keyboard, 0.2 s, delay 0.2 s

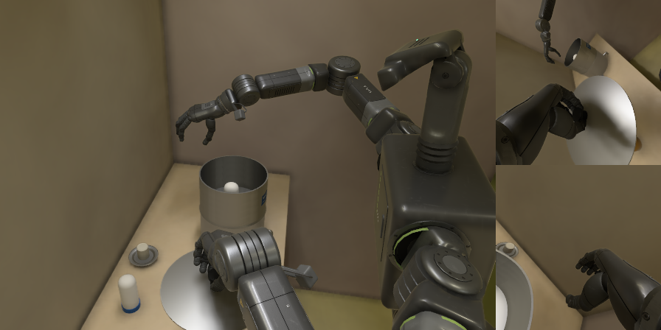R -142 566 1030, -28 95 10, -95 -27 -14, 57, tips 15 11 124, 21 83 126, 4 83 125, -12 83 122, -27 85 109. L -33 547 474, -33 94 9, -2 8 -100, 18, tips 13 -32 124, 21 -64 125, 4 -66 125, -12 -60 122, -28 -63 110. Base. Camera 854, 2 54 84, 100 -4 0

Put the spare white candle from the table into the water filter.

R> a18 f5 s44 q1 x1 L> x15
